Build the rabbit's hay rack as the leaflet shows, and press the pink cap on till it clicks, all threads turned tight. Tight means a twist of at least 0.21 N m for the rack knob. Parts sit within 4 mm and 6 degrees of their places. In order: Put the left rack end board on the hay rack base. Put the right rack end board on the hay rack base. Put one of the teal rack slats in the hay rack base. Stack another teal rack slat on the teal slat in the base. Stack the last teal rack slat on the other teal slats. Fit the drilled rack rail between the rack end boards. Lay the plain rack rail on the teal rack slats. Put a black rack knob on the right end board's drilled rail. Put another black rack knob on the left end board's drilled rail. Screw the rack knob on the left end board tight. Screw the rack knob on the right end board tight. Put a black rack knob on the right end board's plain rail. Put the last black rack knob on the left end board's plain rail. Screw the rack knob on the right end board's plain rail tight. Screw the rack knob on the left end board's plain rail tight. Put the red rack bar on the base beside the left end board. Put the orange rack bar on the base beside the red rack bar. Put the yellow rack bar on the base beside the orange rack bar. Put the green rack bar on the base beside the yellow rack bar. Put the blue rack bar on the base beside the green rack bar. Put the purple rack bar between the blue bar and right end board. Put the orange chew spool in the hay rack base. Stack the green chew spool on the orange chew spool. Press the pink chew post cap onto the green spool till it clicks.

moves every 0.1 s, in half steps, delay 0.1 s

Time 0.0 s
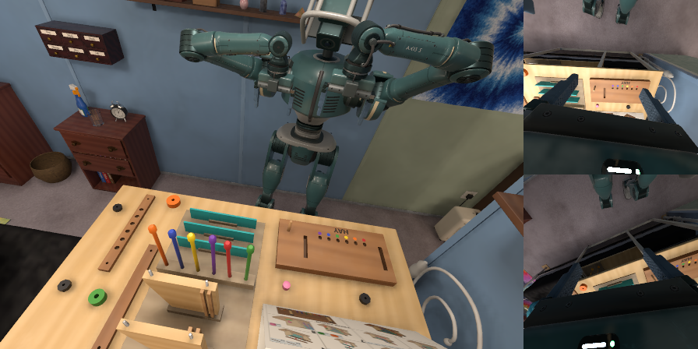C544 R521608447500600501595500469110e451566469 L568589408499600499595501469110e642544412

hold
R500494500 L500494500
R500480500e500482500 L500480500e500482500
R500466500e500464500 L500464500e500464500
R500460500e500458500 L500460500e500458500
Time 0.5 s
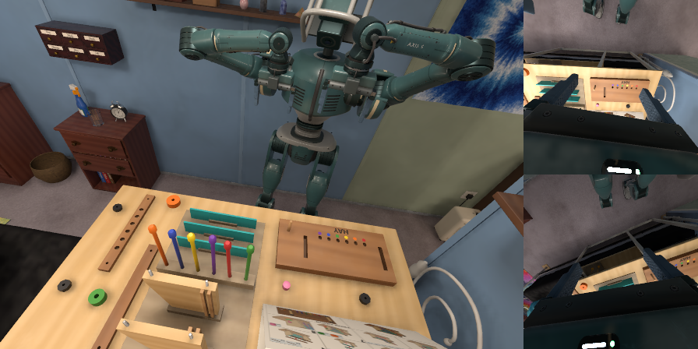C544 R521604446500600501595500469110e451565469 L568585408499600500595501469110e642542412

R500464500e500462500 L500466500e501462498
R500476500e498474499 L500478500e501472498
hold
hold
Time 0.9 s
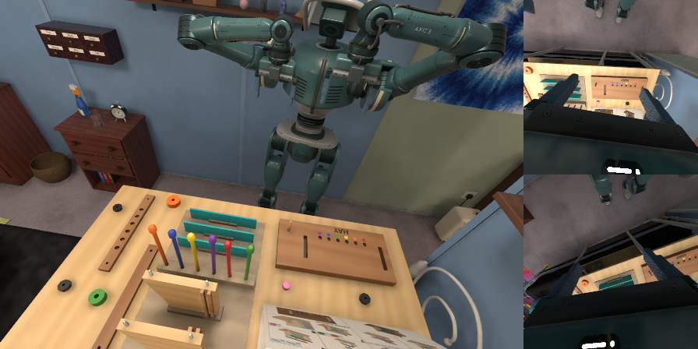C544 R521598447500600501595500469110e451556469 L568579408499600499595501469110e642534412

hold
hold
R500500500
B501500502
B503499510
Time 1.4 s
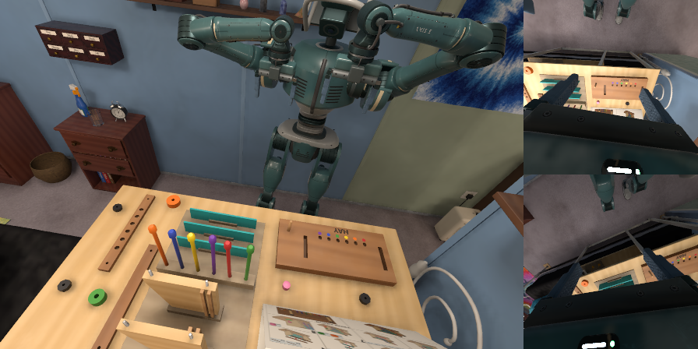C544 R521598447500600501595500469110e451556469 L568579408499600499595501469110e642534412

B506498522
B509497535
B512497546
B515496555
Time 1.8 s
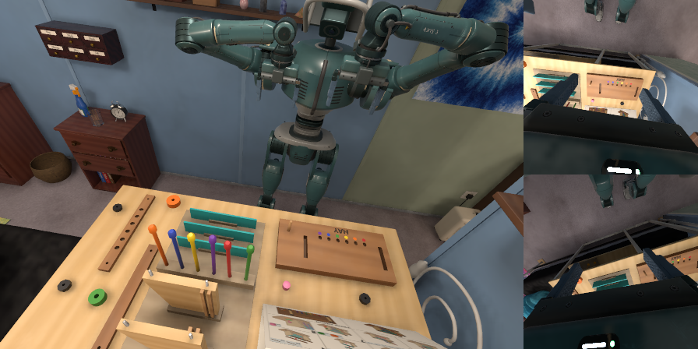C544 R523598440500600500597500477110e451556459 L573579405499600499597501477110e646534415

B517496562
B518495568
B519495573
B520495575
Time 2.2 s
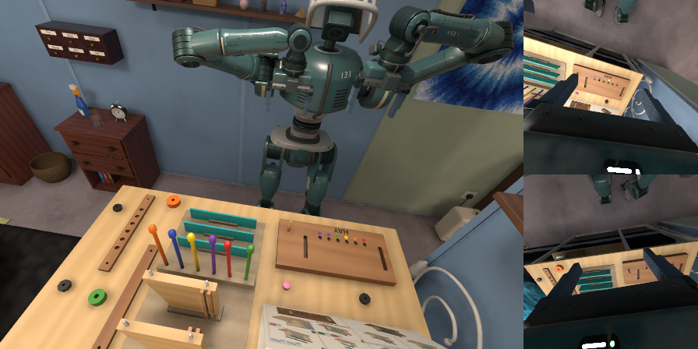C544 R531598424500600501600500497110e457557431 L587579400499600499600501497110e656534423

B520496574
B519496572
B518495567
B516495560
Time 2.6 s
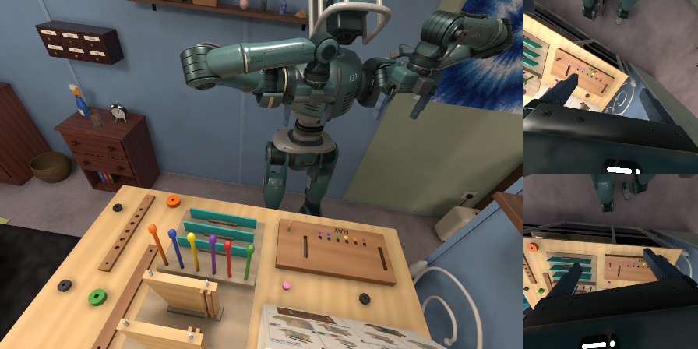C544 R545598409499600501598500519110e471557398 L605579398499600499598501520110e667534437

B514496553
B512497544
B509498533
B506499521
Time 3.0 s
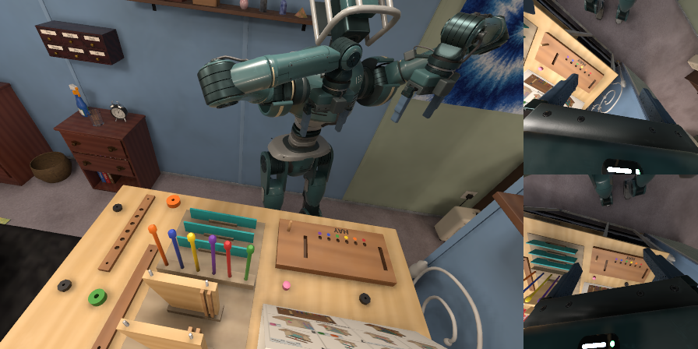C544 R555598400499600500594500534110e485556376 L616579399499600499594501534110e672534447

B502499509
hold
hold
hold
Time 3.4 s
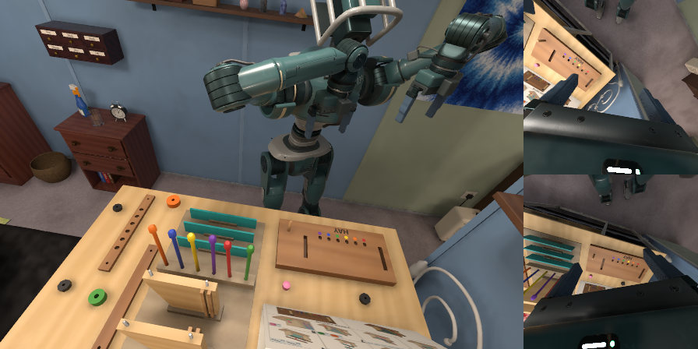C544 R557598399499600500593500537110e489556372 L618579399500600499593501537110e673534450

hold
R494502488500504500460
R484504475500508500460
R472506455498516499460
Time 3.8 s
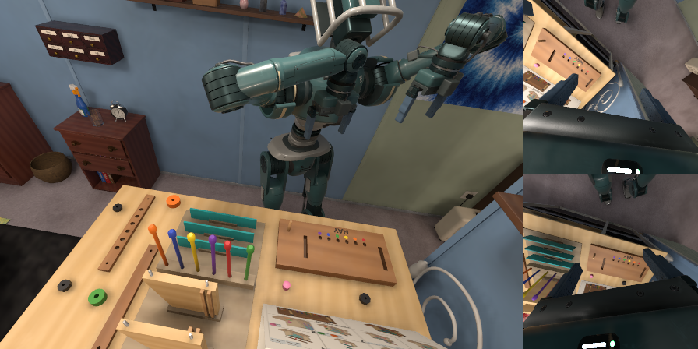C544 R556598397499600500594500535105e488557372 L618579399500600499593501537110e673534450

R461508436498524496460
R449510422498532496460
R444512416498538496460
R441512413497546495500e435534538
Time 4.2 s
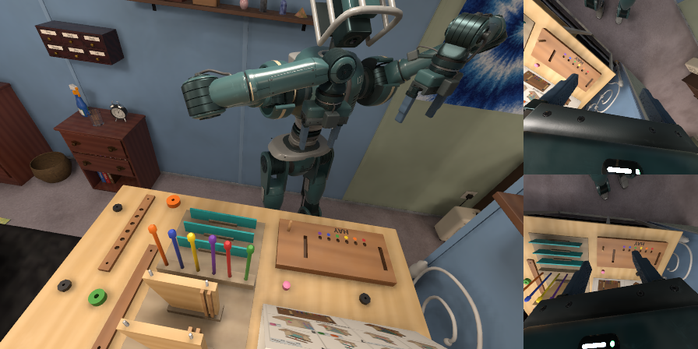C544 R547600383502600499599498515069e476564376 L618579399500600499593501537110e673534450

R441510413498552493500e444528540
R441508413498558493500e456526534
R439508412499562494500e461524530
R439506412501566493500
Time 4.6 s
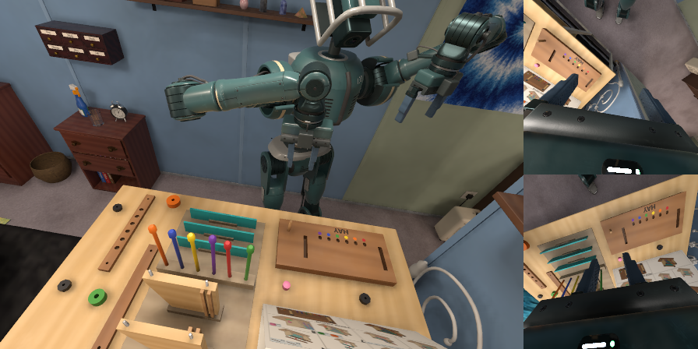C544 R535602366506600497598494480042e463572384 L618579399500600499593501537110e673534450

R439504412502570494500
R440502415504568495500
R440504415504568498500
R437506415506568499500
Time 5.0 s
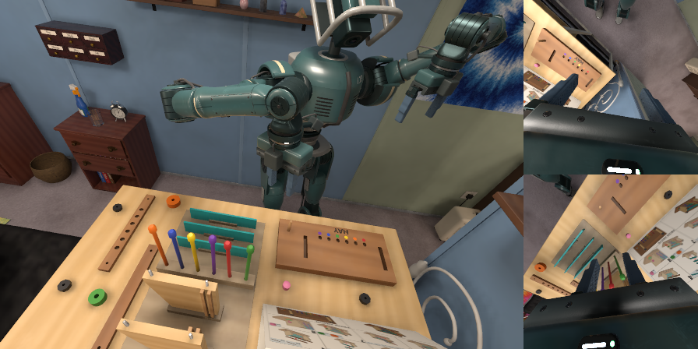C544 R520604344508600496570491429042e459575388 L618579399500600499593501537110e673534450

R436508417506564499500
R436514419504558501500
R435520421505554504500
R431526426503548505500e517492485
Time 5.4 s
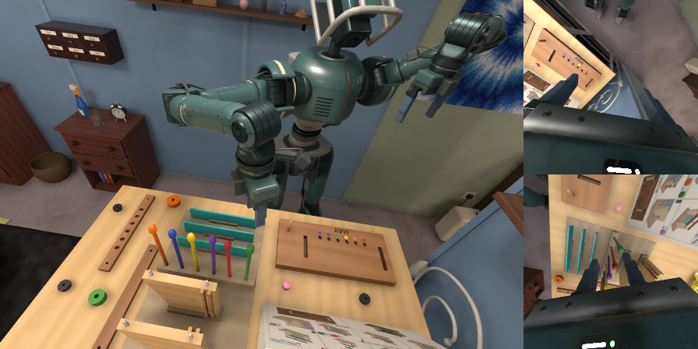C544 R505606326506600497530496405042e460576386 L618579399500600499593501537110e673534450

R430532430503542505500
R429536434502536504500
R430544440502530504500
R434546448501524506500
